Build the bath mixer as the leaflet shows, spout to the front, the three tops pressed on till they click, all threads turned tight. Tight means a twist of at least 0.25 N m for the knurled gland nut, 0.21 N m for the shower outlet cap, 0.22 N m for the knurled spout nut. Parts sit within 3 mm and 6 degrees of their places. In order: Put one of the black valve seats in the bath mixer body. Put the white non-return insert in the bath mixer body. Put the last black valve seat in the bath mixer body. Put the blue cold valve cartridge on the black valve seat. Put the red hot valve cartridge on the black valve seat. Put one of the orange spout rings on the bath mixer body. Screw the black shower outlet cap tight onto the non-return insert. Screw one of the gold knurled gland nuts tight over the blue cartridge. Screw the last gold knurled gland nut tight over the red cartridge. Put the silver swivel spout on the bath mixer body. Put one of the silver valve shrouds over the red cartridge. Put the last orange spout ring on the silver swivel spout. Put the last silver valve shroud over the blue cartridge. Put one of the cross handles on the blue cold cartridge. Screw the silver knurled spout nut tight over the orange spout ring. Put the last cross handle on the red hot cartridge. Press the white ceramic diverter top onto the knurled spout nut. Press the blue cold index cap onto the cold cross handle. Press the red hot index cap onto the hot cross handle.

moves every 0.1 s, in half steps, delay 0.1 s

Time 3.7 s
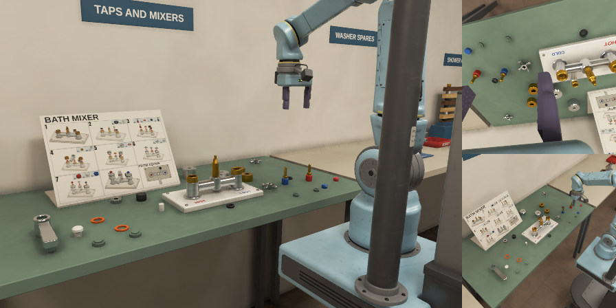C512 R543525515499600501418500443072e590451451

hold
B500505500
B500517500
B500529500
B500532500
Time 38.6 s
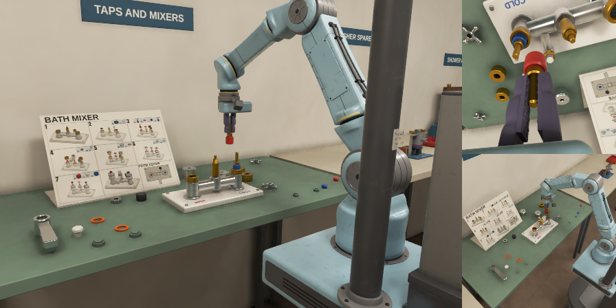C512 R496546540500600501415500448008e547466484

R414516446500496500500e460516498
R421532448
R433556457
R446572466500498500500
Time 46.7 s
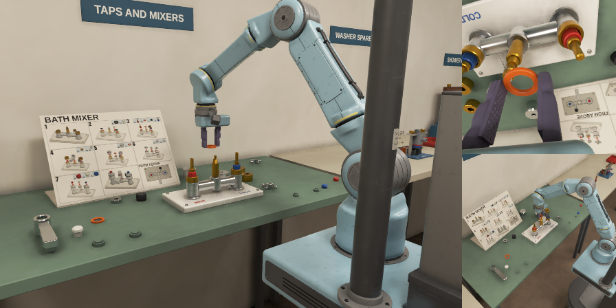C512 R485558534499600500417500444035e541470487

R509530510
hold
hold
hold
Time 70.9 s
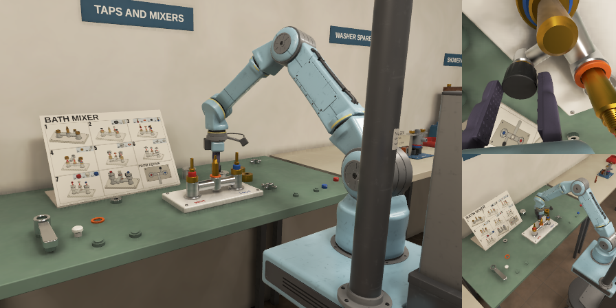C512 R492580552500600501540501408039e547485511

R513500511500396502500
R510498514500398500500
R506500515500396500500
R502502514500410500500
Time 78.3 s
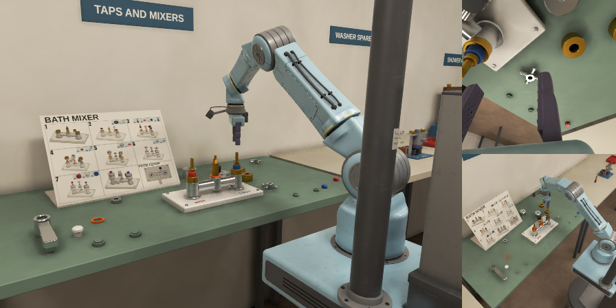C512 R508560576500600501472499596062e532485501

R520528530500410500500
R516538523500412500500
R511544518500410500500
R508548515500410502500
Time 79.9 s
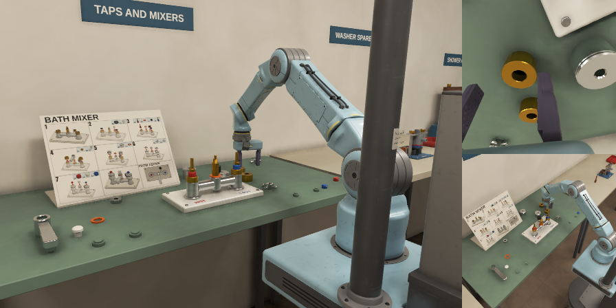C512 R513586585500600501406500465062e543497520

R497550528
R498552515
R500544506502500500500
R503534503
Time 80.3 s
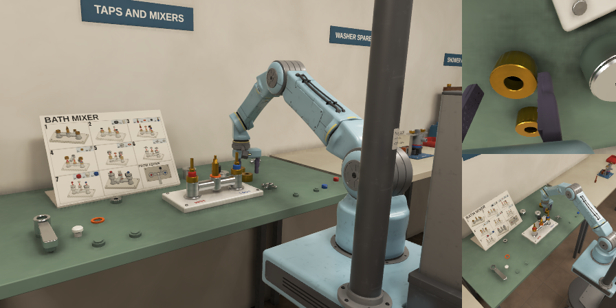C512 R512596589500600501406500465062e542505524

R502516500
hold
hold
R500498500500500500460
R500500500500500500460
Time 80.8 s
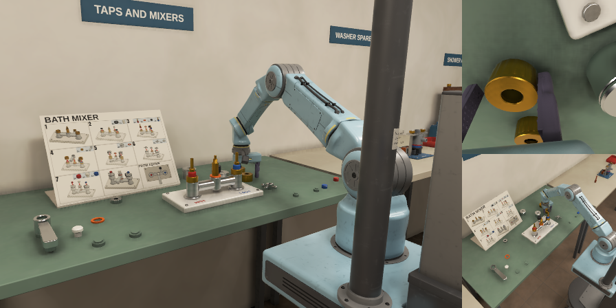C512 R512598589500600501406500465062e542506525

R500500500500500500460
R500500500500500500460
R500500500500500500490
R500500500500500500490
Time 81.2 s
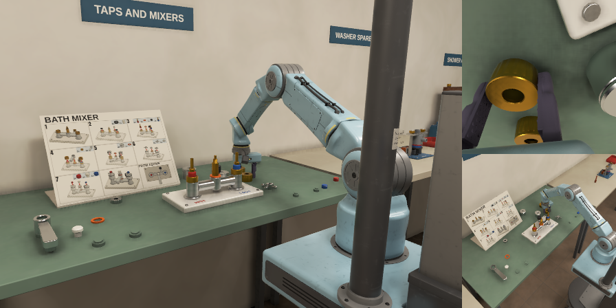C512 R512598589500600501406500465047e542506525

R500500500500500500490
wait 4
R500480498500490500500
R500460494500476500500
R500448485500452500500
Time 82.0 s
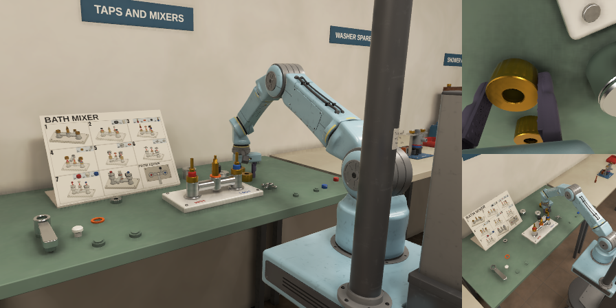C512 R512596589500600501408500460047e543503524

R500448477500428500500
R501450471500416500500
R502452468500412500500
R500456469500412500500
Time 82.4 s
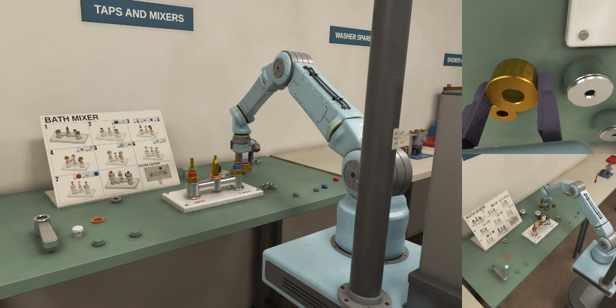C512 R513585583500600501442501419047e549494520

R500458469500412500500
R502460468500412500500
R500462469500410500500
R500462469500412500500
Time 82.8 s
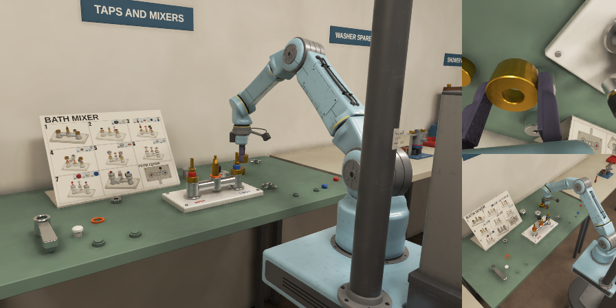C512 R513576577500600501506501400047e555487517

R500462469500412500500
R502464467500412500500
R502466467500414500500
R501464465500412500500
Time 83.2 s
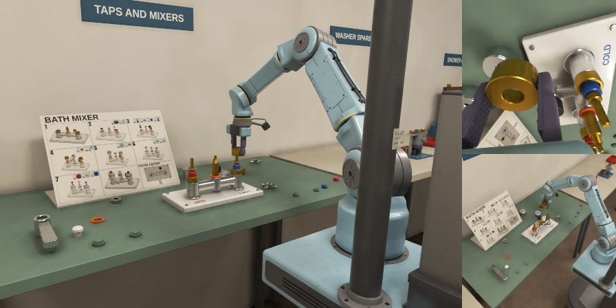C512 R513568569500600501566501425047e562481513

R501464463498410500500
R501464463498410500500
R500468461500414502500
R501474454500416502500
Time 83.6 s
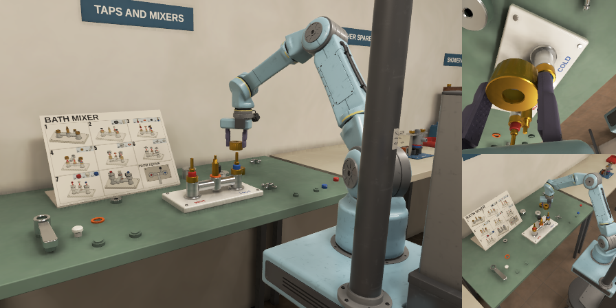C512 R513561561500600501599500483047e568476509

R502484450500418500500
R502502467500436500500
R500516484498456500500
R499514496498478500500
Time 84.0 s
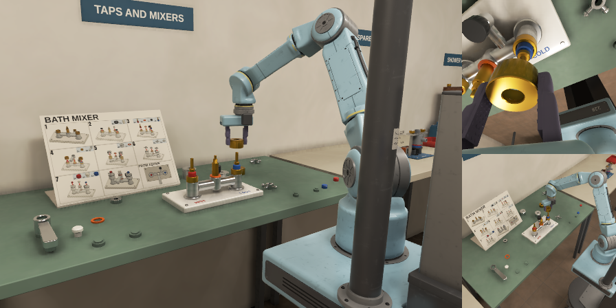C512 R513559553499600501593500536047e571474507

R500506498
hold
R500500500
hold
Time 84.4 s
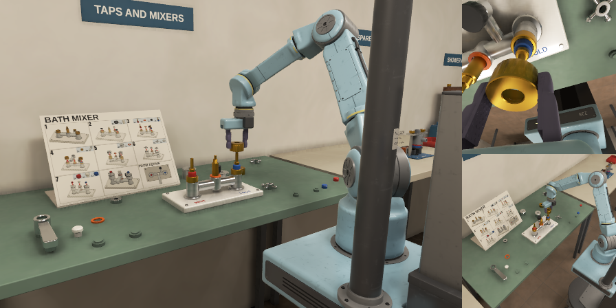C512 R513561552499600501591500542047e571474507

hold
R500516500
R500534502
R500546502
R500546500
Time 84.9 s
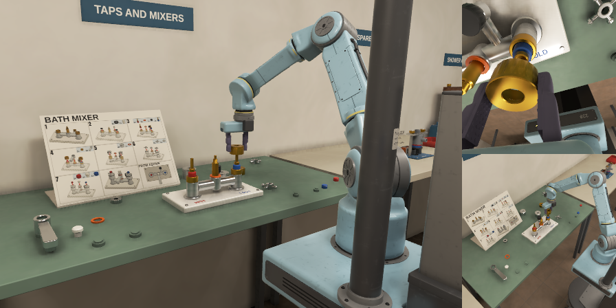C512 R513566553499600501591500541047e571476510

R500542498
R500536500
R500530500
R500520500
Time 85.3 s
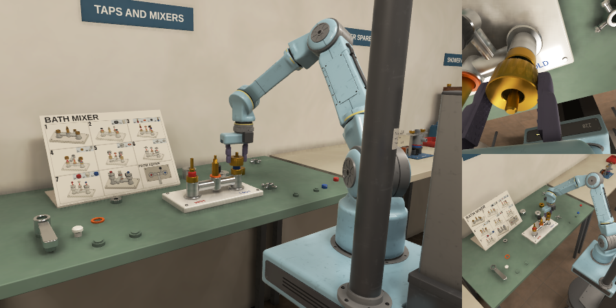C512 R513575553499600501591500542047e569480513

R500508498
hold
hold
R502502491500544500500
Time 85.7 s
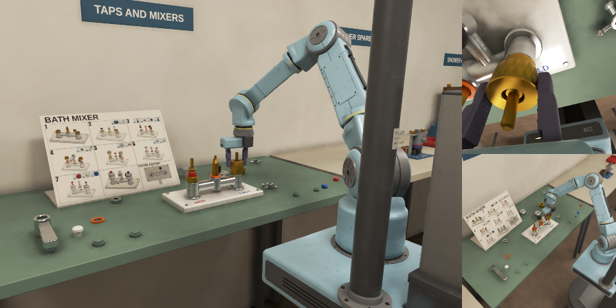C512 R513576553499600501591500541047e569480514

R504502483500588500500
R500502477500606500500
R497502478500604500500e479484474
R493502479500606500500e475486475
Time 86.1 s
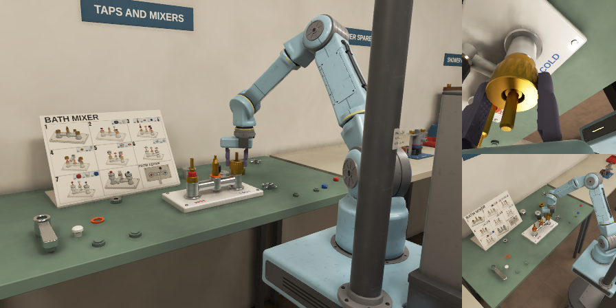C512 R513576549499600501596501471047e565476508

R489502480498606500500
R485500483498606500500
R482502486500608500500
R479502491500610500500
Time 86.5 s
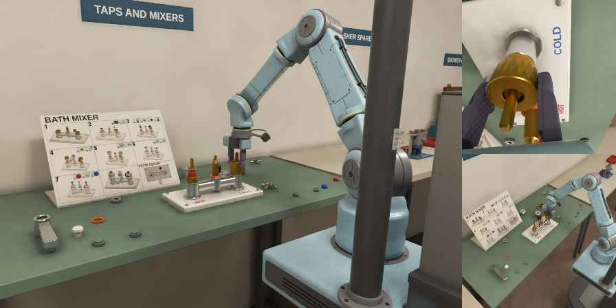C512 R510576545499600501546501411047e557473502

R478500495498612500500
R477500500498612500500
R477502506498614499500
R478502510498616499500
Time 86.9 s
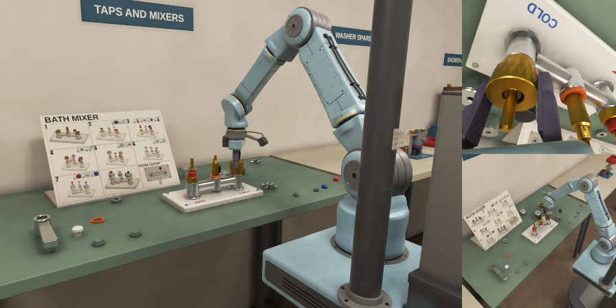C512 R505576545499600501463501407047e548474498

R481502515498616500500
R484502518498618500500
R489502521498616500500
R494502524500616500500
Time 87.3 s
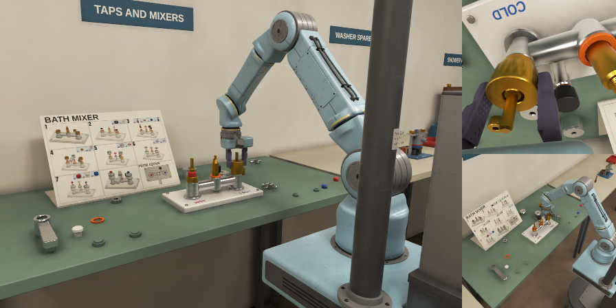C512 R502576548500600501405500468047e539476495

R498502525500618500500
R504502524500616500500
R510502522500616500500
R514502521500618500500
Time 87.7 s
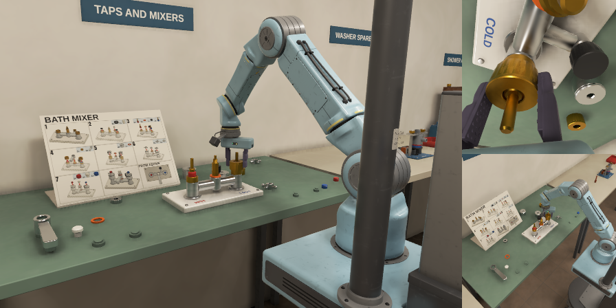C512 R502576553500600501415499553047e532479493

R519502518500618500500
R522502513500616500500
R523502509500616500500
R525502502500616500500
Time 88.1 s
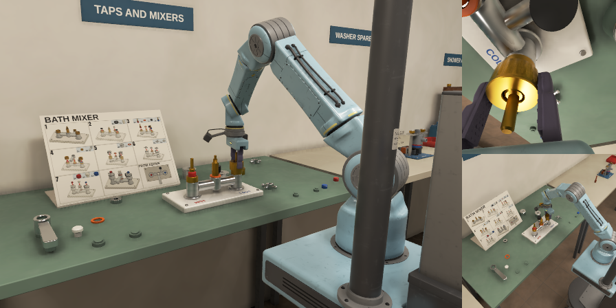C512 R507576556499600501487499599047e526481490

R524502498500616500500
R523502492500614500500
R521502486500618500500
R518500483500616498500
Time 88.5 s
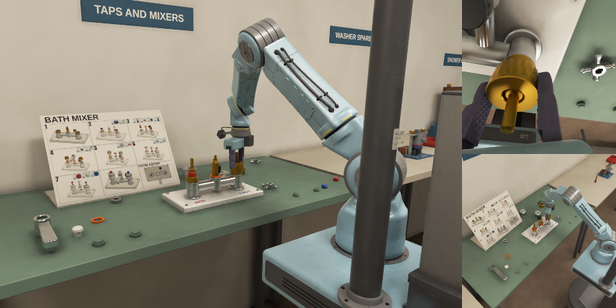C512 R511576554499600501568500573047e519483484

R514500480500616498500
R509502477500616500500
R504502476500616500500
R499500480500602500500
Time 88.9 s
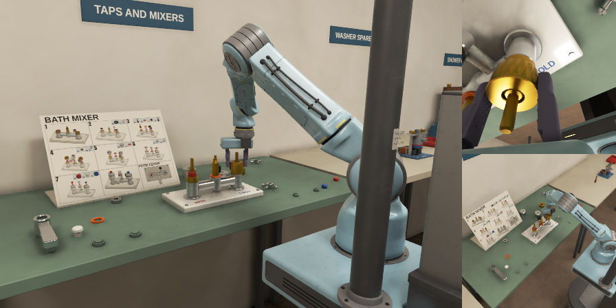C512 R513576550500600501600500495047e509489476

R499500488500558500500
R499500496500518500500
hold
hold
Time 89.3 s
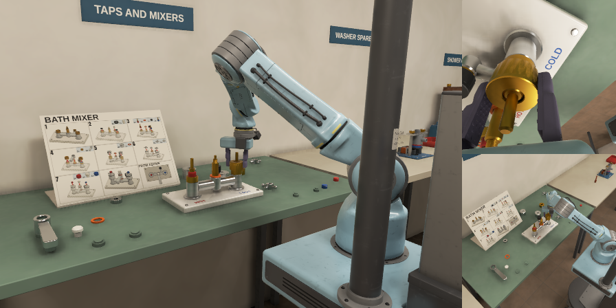C512 R513576548500600501595501469047e506492473

R500502500500500500510
R500502500500500500507
hold
R500500500
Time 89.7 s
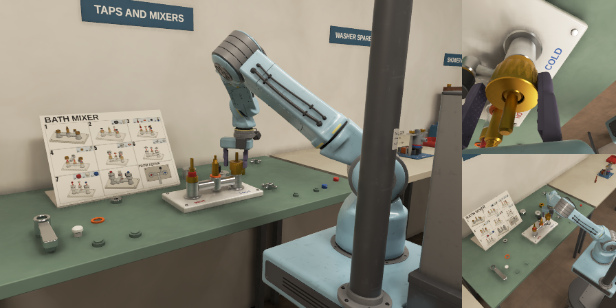C512 R513577548500600501595501469054e506492474

hold
R504500499
R506500500500486500500
R507500511500444500500
R502500522500404500500
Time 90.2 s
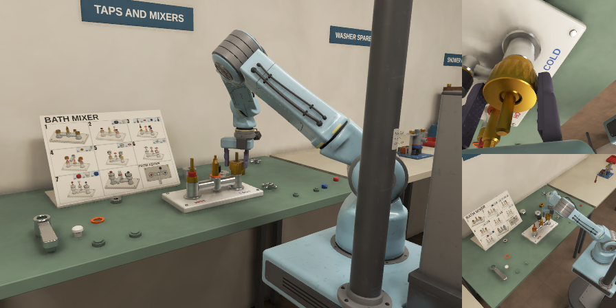C512 R514577548500600501598501479054e508490475

R499500527500390500500
R492500525500390500500
R487498522500388500500
R482498519500388500500
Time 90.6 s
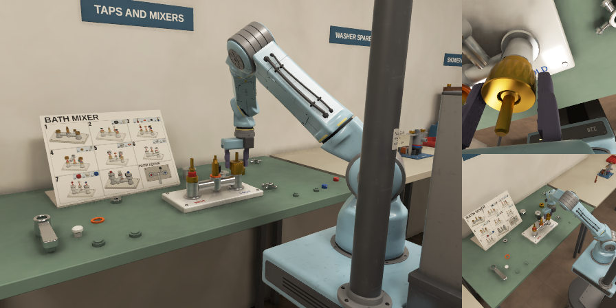C512 R513577554500600501583500557054e517484483

R479500516500386500500
R476500512500386500500
R474500504500390500500
R475500498500388500500
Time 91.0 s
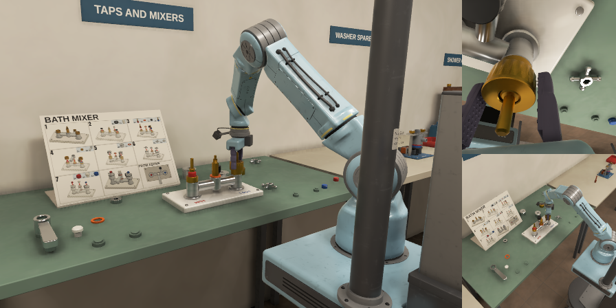C512 R508577557500600501511499599054e524482489

R476500494500388500500
R477500489500388500500
R480500485500388500500
R482498480500386500500
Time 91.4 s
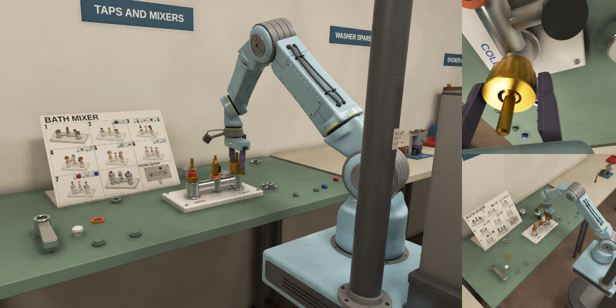C512 R503577555499600501433499574054e530480493

R488500476500388500500
R494500475500388500500
R500500475500390500500
R504500474500388500500
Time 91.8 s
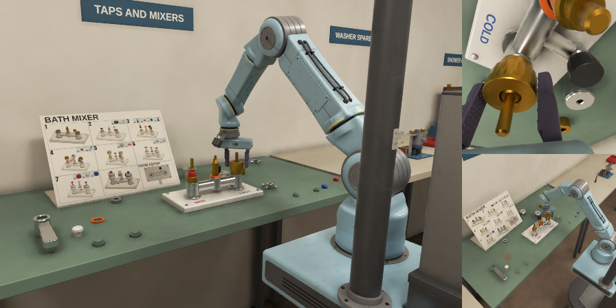C512 R501576550499600501400499499054e537477495

R508500475500388500500
R513500478500388500500
R518500483500388500500
R521500486500388500500
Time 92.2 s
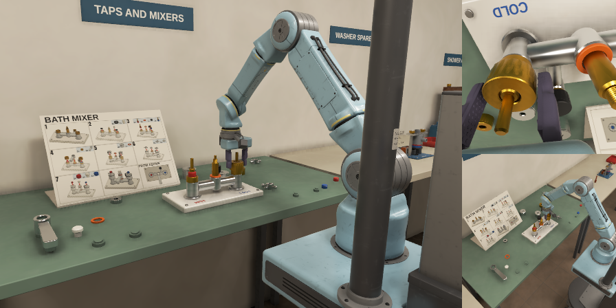C512 R503577545499600501435500424054e545474497

R525500492500386500500
R526500496500386500500
R527500501500388500500
R526500506500388500500
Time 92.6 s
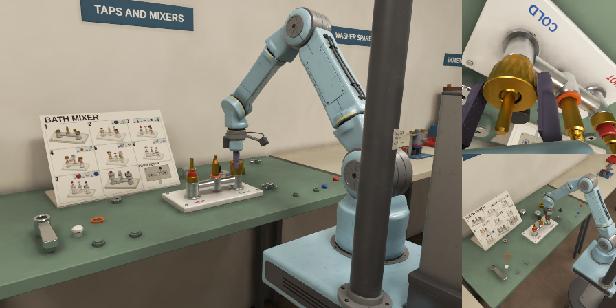C512 R508577544500600501515501401054e554473501

R522500513500392500500
R518500516500392500500
R515500519500394502500
R512500522500394500500
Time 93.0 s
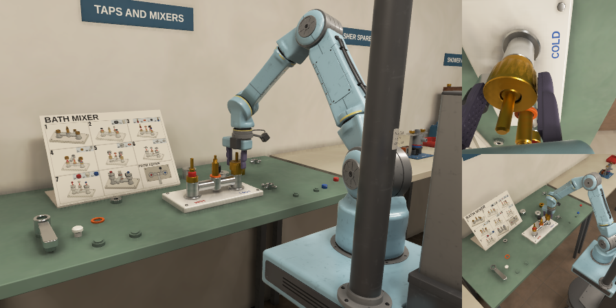C512 R513577546500600501583501444054e563475506

R506502523500394500500
R498500523500396500500
R498500515500432500500
R497500505500476500500
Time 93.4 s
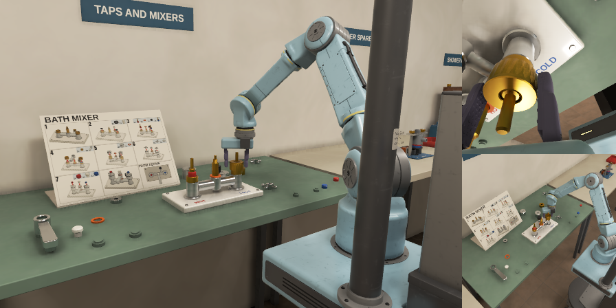C512 R514577551500600501599500516054e568479512

R500500500
hold
R500500500500500500460
R500500500500500500460
